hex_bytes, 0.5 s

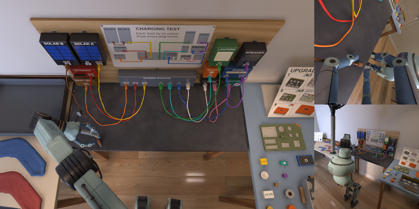R -289 1052 230, 80 59 -12, 15 -40 -91, 45, tips 0 -31 146, 27 15 146, -27 15 146. Base. Camera 1877, 1 94 35, 100 -1 0

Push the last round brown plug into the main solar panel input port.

7CE7EE86C7867C2868ADC800800800800800800800800800800800800
